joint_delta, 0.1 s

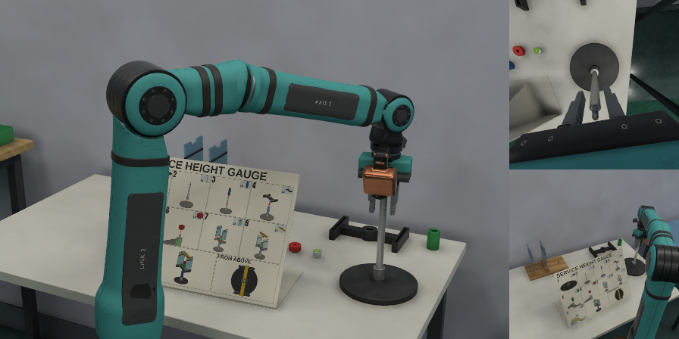R joints 39 1 103 0 76 135, 527 -378 198, 0 0 -100, 10 -99 0, 34. Camera -1015 -723 840, 87 37 -34, 39 -92 0

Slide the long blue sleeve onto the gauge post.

R500495457500548500500
